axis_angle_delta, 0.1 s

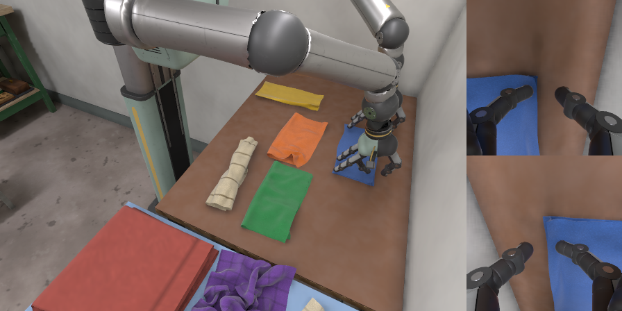R 678 -13 841, 26 13 -96, -97 -1 -26, 25, tips 0 -22 145, 23 103 129, 0 21 146, -23 102 130. L 676 207 842, 26 9 -96, 96 -4 26, 24, tips 0 22 145, 23 -100 131, 0 -20 146, -23 -102 130. Base. Camera 565 -669 1429, -33 63 -70, 89 45 -2

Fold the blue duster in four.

right position: -0.7 -0.2 0.3; rotation: -0.69 -0.72 0.00 0.7; gripper: 2.5; thumb: 0.0 0.0 0.0; index: 0.0 0.0 0.0; middle: 0.0 0.0 0.0; ring: 0.0 0.0 0.0
left position: -0.6 -0.1 0.3; rotation: 0.14 -0.09 -0.99 3.7; gripper: 2.4; thumb: 0.0 0.0 0.0; index: 0.0 -0.4 -0.4; middle: 0.0 0.0 0.0; ring: 0.0 0.0 0.0
base: 0.0 0.0 0.0
